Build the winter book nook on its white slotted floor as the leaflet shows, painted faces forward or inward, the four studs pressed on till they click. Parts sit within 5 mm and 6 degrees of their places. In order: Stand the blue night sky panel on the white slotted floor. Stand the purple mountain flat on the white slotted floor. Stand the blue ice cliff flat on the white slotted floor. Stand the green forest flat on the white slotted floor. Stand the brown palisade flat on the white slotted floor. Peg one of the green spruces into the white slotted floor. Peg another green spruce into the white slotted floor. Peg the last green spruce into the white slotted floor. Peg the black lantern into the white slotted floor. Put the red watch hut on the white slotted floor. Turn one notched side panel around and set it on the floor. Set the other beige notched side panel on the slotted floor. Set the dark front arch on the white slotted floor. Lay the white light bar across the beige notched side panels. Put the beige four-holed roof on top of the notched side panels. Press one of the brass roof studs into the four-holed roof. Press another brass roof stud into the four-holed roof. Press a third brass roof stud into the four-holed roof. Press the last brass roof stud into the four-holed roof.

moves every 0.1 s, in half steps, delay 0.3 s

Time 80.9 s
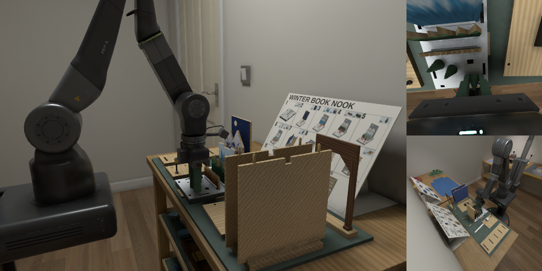C515 R492587437500600500538500407021e461442442

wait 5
R497500500500500500510
R497500500500500500507
hold
hold
R500498500
R500490500
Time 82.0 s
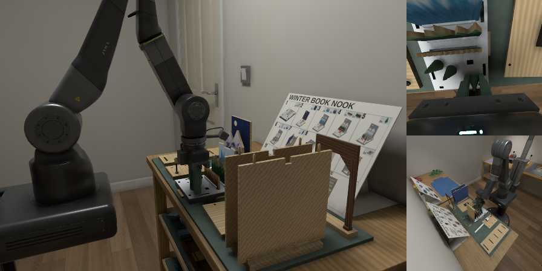C515 R492588437500600500538500407026e462442442

R499478499
R499458499
R497438500
R499420501
R496412504
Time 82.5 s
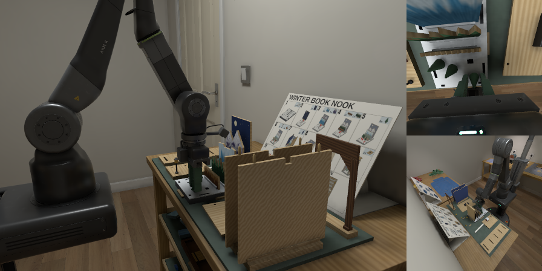C515 R492585437500600500538500407028e460441441

R488422519
R481442541
R473474564
R465500580
R461516590
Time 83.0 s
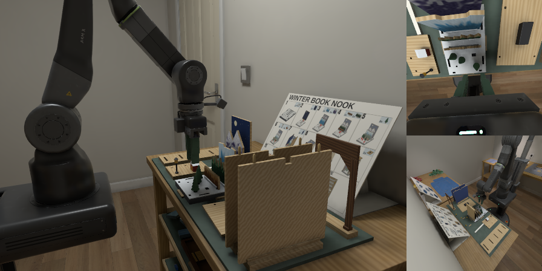C515 R491565440500600500538500407028e439431434

R459522591
R461522587
R465522580
R470522564
R478522549
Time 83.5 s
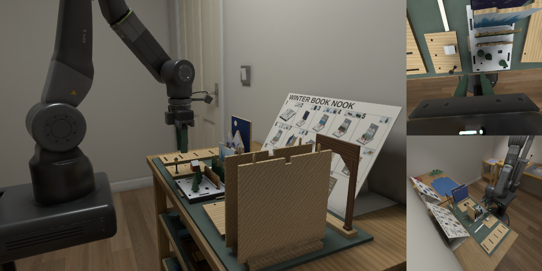C515 R481566462500600499538499407028e433431441

R486520532
R493516515
R497510506
hold
hold
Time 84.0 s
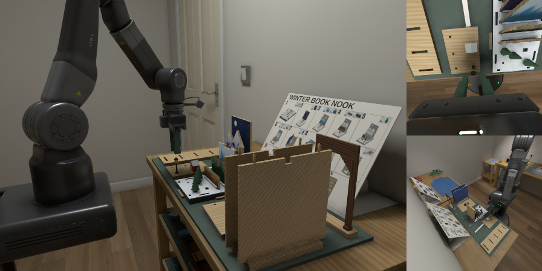C515 R475571476500600499538500407028e434433451

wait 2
R500508497
R500520497
R500530500
R499536499
R499530499
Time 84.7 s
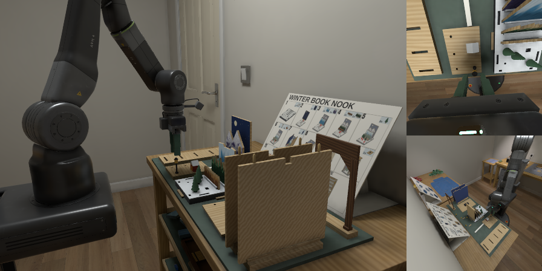C515 R475573476500600500538500407028e435434453

R499518499
R499506499
hold
hold
R499500499500500500472
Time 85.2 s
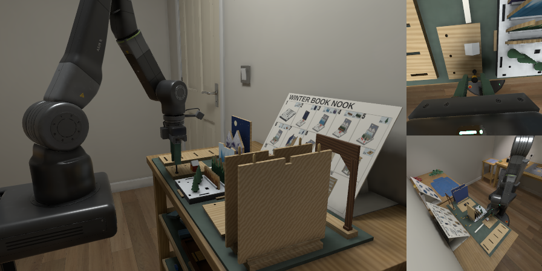C515 R475581476500600500538500407028e440438459

hold
hold
hold
hold
hold
hold
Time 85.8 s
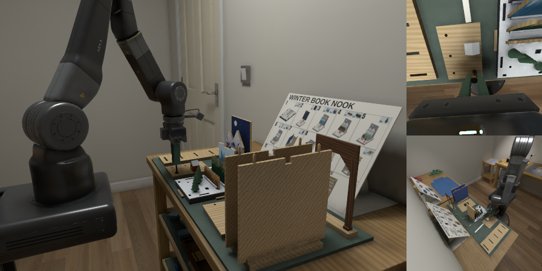C515 R475581476500600500538500407013e440438460

hold
R499478499
R502458493
R513456471
R525468445
R534484429
R536494422
R533504430
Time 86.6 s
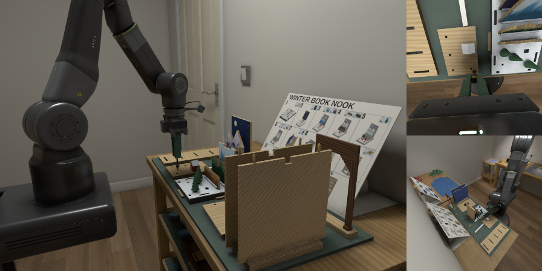C515 R477574472500600500538500407013e437435453

R525508445
R515512466
R506512483
R502508493
hold
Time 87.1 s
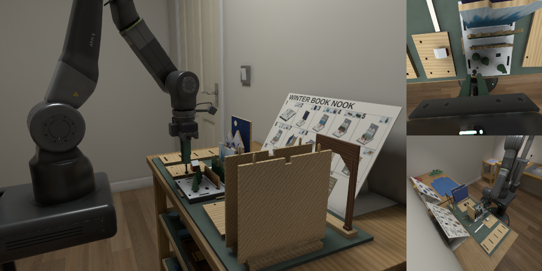C515 R485573455499600500538501407013e441434445

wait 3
R499502501
R500506500
R500510500
R499510499
R499510499
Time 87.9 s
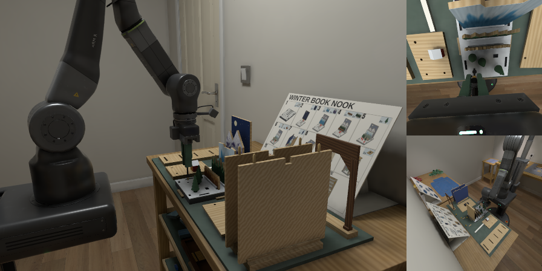C515 R486575454500600500538500407013e444435445

R499510499
R500510500
R499510499
R499510499
hold
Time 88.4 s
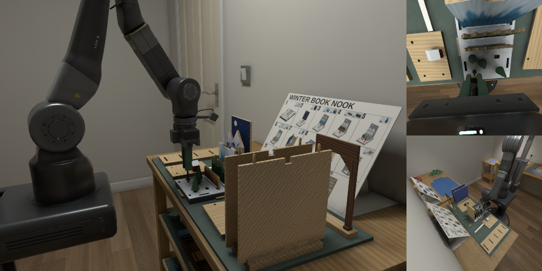C515 R486578454500600500538500407013e446436447

R499500499
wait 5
R500500500500500500510
R500500500500500500509
hold
hold
hold
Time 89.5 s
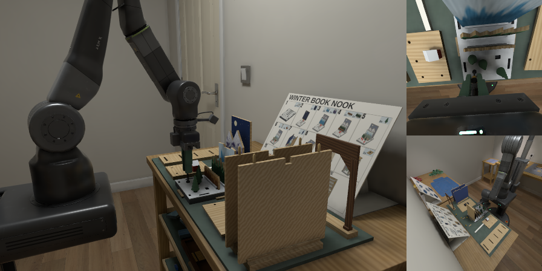C515 R486580454500600500538500407013e448437448

R499482499
R499458499
R501448513
R503454533
R507476557
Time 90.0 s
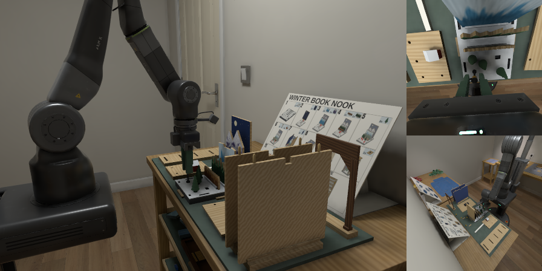C515 R486579454499600500538500407022e447436447

R511500578
R512516585
R512522580500500500524
R508522564
R506522547
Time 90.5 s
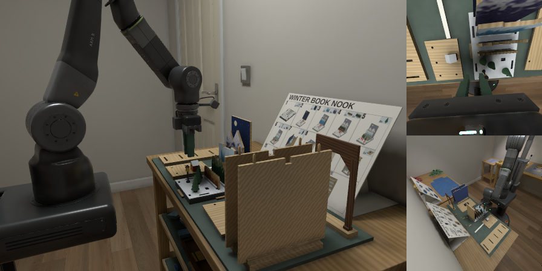C515 R488570465500600500538500407022e440434448

R505518531
R502514517
R500510506
hold
hold
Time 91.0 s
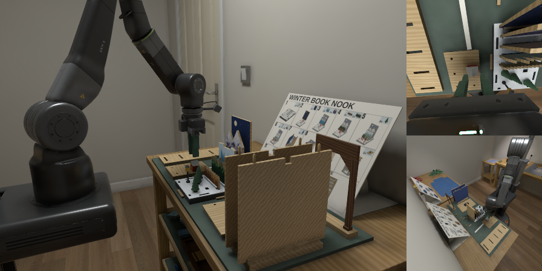C515 R490576481500600499537499407038e445440459

hold
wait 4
R497498497
hold
hold
R500500497
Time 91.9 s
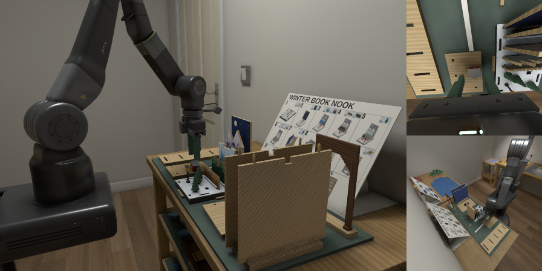C515 R490578482500600500538500407046e446440460

R500510497
R499522499
R500534500
R500542500
R499534499
R499520499
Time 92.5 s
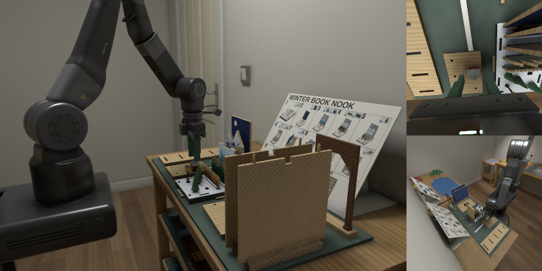C515 R490580482500600500538500407046e448442462

R499508499
hold
hold
R499498499501500499460
R499498499501500499460
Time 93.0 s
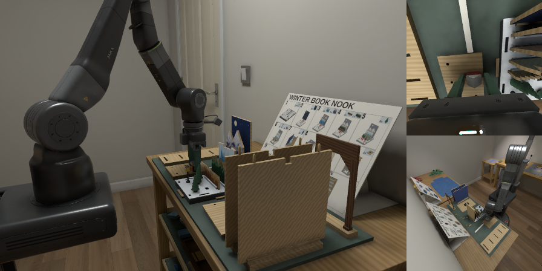C515 R490587482500600500538500407046e452446466

R499498499500500500460
hold
hold
R499500499500500500467
hold
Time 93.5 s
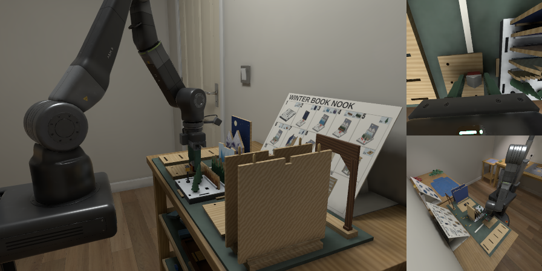C515 R490587482500600500538500407042e452446466

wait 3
R499478499
R499454496
R502430484
R506422469
R514434442
R521454417
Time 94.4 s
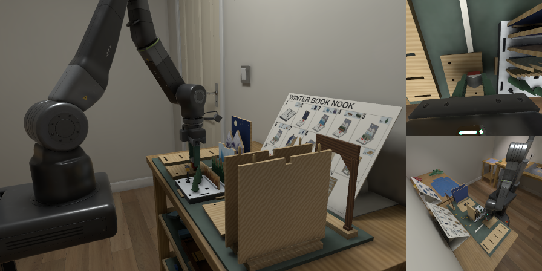C515 R490583482500600500538500407033e449443463

R522470402
R523480396
R525488396
R525498402
R518524423
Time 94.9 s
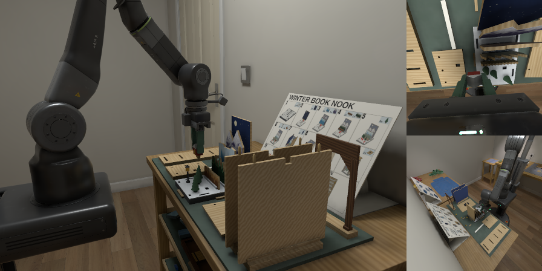C515 R495568465500600501538501407033e442435446

R511550448
R505562473
R502558490
R499542499
R499524499
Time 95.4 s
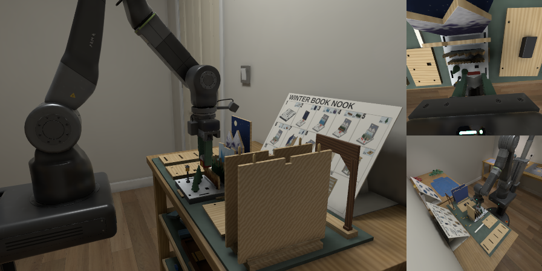C515 R500571443500600500537501407033e449436439

R497510500
hold
hold
hold
hold
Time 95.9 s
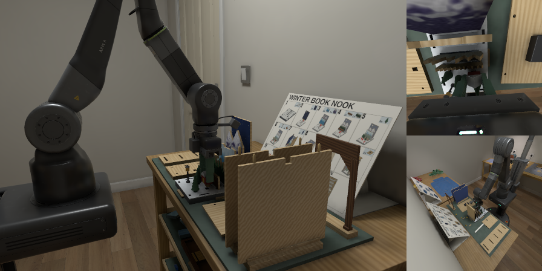C515 R501581441500600500538500407033e458440442

R500502500
R500506500
R500510500
R499512499
R497510500
R499498499
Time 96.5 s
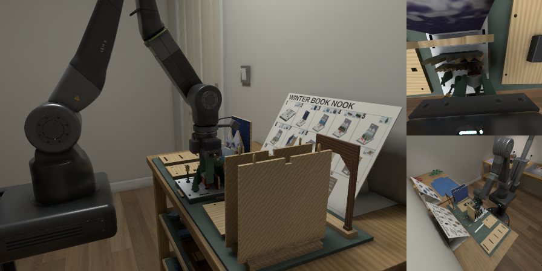C515 R501582442500600500538500407033e459441442

hold
hold
hold
hold
hold
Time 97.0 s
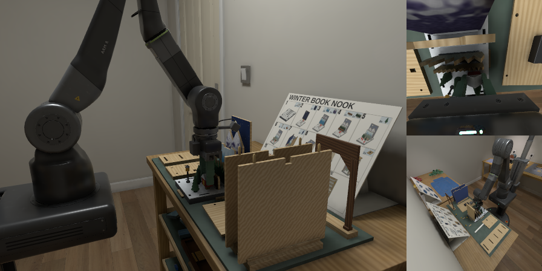C515 R501583442500600500538500407033e460441443

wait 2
R499496499
hold
R497498500
R496502501
R496506501
R499510501
R500510500
R499510499
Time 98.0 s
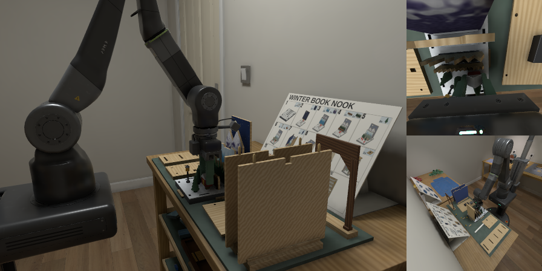C515 R501583442500600500537500407033e460441443

R499510499
hold
R499502499
hold
hold
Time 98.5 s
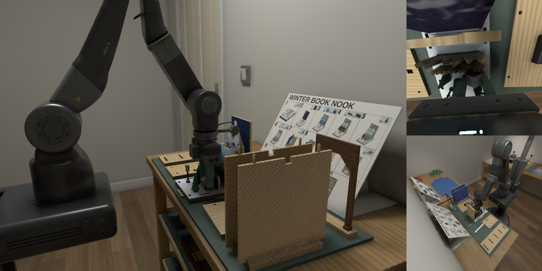C515 R501586442500600500538500407033e462443444

R499502499500500500510
R499502499500500500507
hold
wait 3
R499490501
R499464501
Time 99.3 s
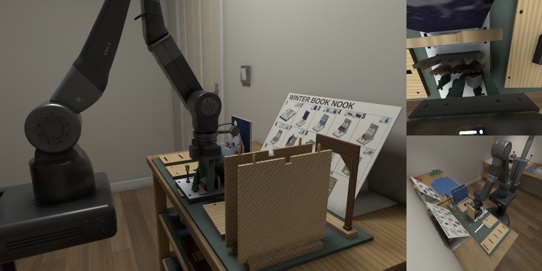C515 R501587442500600500538500407040e463443444

R499440499500506500500
R502422493500522500500
R505416487500540500500
R506426483500558500500
R509440480500566500500
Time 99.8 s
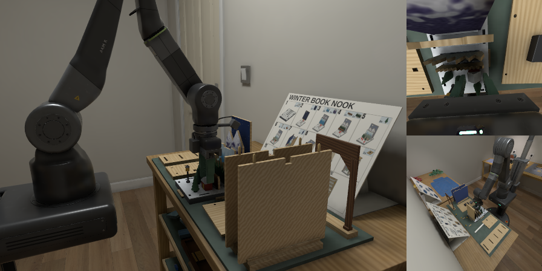C515 R501580442500600500536500407040e457439441

R513450476500570500500
R515454472500570500486
R516458468500570500500
R519462465500570500500
R521466461500568500500
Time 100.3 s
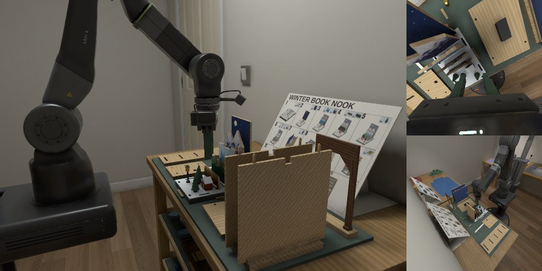C515 R503561437500600500484500401040e443432433

R521468458500568500500
R521472458500570500500
R522474457500570500500
R524478455500570500500
R524480453499570501500
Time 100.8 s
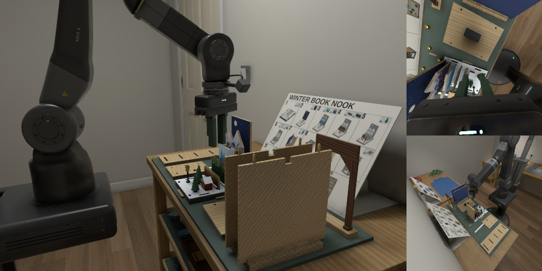C515 R509551427500600501427501431026e439431428

R525482454499568501500
R525484454499568499500
R524486453499570499500
R524486453500570500500
R525486454500570500500
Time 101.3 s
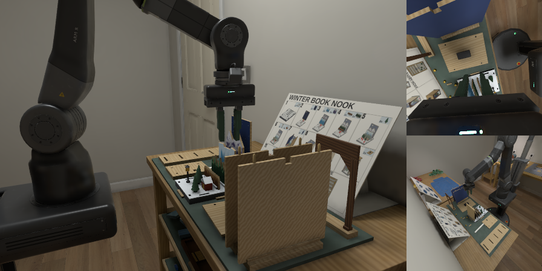C515 R516545415500600500400500491026e442432425

R524486453499570499500
R524486453499570499500
R524486453500568500500
R527488453500564500500
R525490451500556500500
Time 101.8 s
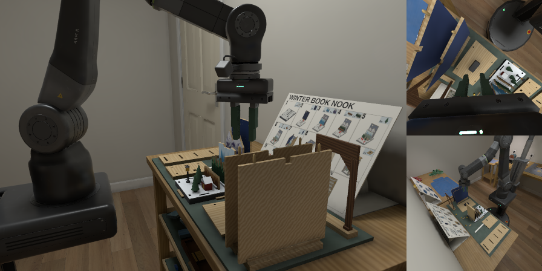C515 R523542402500600500416500554026e447433421

R524492453500542500500
R521496458497528500500
R513500471497516500500
R507502485
hold
